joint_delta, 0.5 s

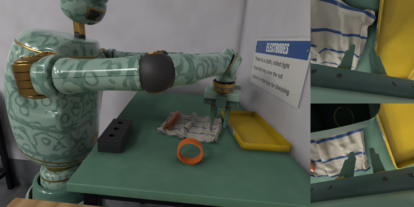R joints 110 15 -94 64 131 -103 7, 633 -73 911, 2 10 -99, 96 -28 -1, 33. L joints 105 -8 -78 26 124 -116 -33, 664 16 910, -3 -10 -99, 96 -27 -1, 33. Torso joints 206. Base. Camera 446 -752 1184, -5 95 -30, 100 6 3

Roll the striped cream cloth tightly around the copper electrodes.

R484520490566423554519497 L469572485657448572540497 B500500500
